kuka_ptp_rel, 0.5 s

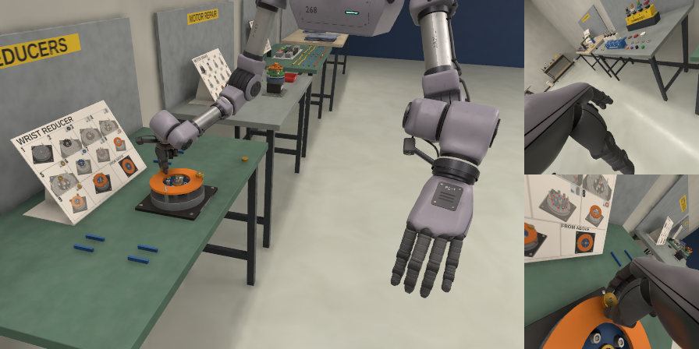R joints 5 11 69 -19 -97 127, 340 -457 93, 0 0 -100, -63 -78 0, 17, tips 10 31 124, 22 63 125, 5 63 124, -12 41 57, -27 39 52. L joints 22 23 86 23 -72 -2, 592 425 300, 0 0 -100, -100 0 0, 96, tips 15 12 123, 26 -105 124, 5 -106 125, -16 -106 122, -40 -102 103. Torso joints 732. Base. Camera 1125 490 692, -73 -50 -46, -57 82 3

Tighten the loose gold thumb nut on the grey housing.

R: PTP_REL {A1 3.10, A2 0.78, A3 -3.35, A4 4.73, A5 -4.01, A6 8.39}
R: GRIP(2.2)
R: SET_thumb({thumb_x 3.1, thumb_y 0.6, thumb_z -0.8})
R: SET_ring({ring_x -0.1, ring_y 0.9, ring_z -0.7})
R: SET_little({little_x -0.3, little_y 1.0, little_z -1.2})
